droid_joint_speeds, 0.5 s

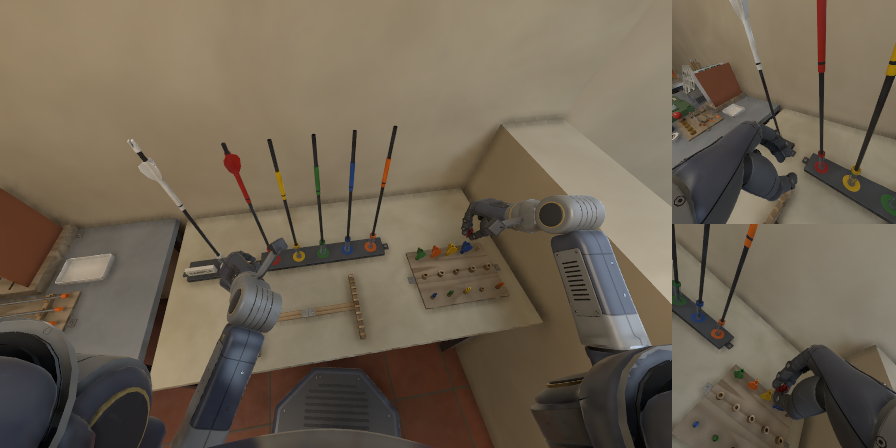R joints 78 46 -72 99 53 -73 -11, 487 -333 249, 0 -1 -100, 96 29 -1, 1, tips 15 37 124, 24 52 126, 7 54 125, -10 41 57, -22 41 52. L joints -1 -20 -18 125 -47 -74 90, 386 213 217, 45 -10 -89, -42 -90 -12, 22, tips 16 -28 125, 24 -66 125, 7 -65 126, -10 -40 66, -21 -39 60. Torso joints 638. Base. Camera 105 1 790, 59 2 -81, 4 -100 0

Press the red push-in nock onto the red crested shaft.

[-0.47, 0.29, 0.17, 0.36, 0.05, -0.34, 0.61, 1.00, 0.002, 0.001, 0.000, 0.000, 0.000, 0.000, 0.000, 0.000, 0.000, 0.000, 0.000, 0.000, 0.000, 0.000, 0.000, 0.00, 0.00, 0.00, 0.00, 0.00, 0.00, 0.00, 0.76, 0.000, 0.000, 0.000, 0.000, 0.000, 0.000, 0.000, 0.000, 0.000, 0.000, 0.000, 0.000, 0.000, 0.000, 0.000, 0.000, 0.000, 0.000, 0.000]
